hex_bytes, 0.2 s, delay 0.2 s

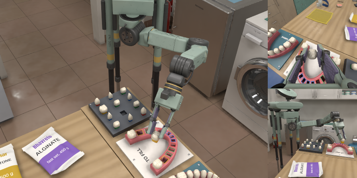R 87 824 707, -35 67 -65, -88 0 48, 29. Base. Camera 933, 1 66 75, 100 -1 0

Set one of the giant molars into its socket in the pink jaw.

77F7318CE74E819898FFF800800800
